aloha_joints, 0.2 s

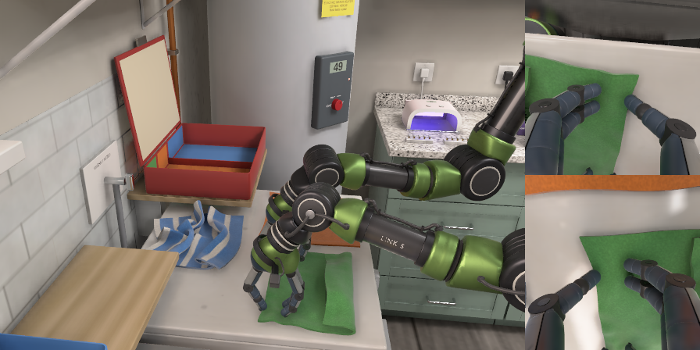R joints -17 16 86 -12 -63 -161, 615 -81 21, 0 1 -100, -100 0 0, 27, tips 0 -23 145, 12 22 146, -12 21 146. L joints -16 17 85 -11 -63 -163, 622 87 21, 0 0 -100, 100 0 0, 28, tips 0 23 146, 12 -22 146, -12 -22 146. Torso joints 670. Base. Camera 561 791 628, 11 -90 -42, -99 -13 1
[-0.277, 0.293, 1.479, -0.195, -1.102, -2.837, 0.22, 0.000, 0.023, 0.146, 0.012, -0.022, 0.146, -0.012, -0.022, 0.146, -0.292, 0.274, 1.505, -0.208, -1.105, -2.814, 0.22, 0.000, -0.023, 0.145, 0.012, 0.022, 0.146, -0.012, 0.021, 0.146, 0.670, 0.000, 0.000, 0.000]

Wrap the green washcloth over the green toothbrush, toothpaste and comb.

[-0.277, 0.293, 1.475, -0.196, -1.097, -2.836, 0.22, 0.000, 0.022, 0.145, 0.012, -0.021, 0.146, -0.012, -0.022, 0.146, -0.292, 0.273, 1.498, -0.208, -1.097, -2.813, 0.21, 0.000, -0.022, 0.145, 0.012, 0.021, 0.146, -0.012, 0.021, 0.146, 0.670, 0.000, 0.000, 0.000]
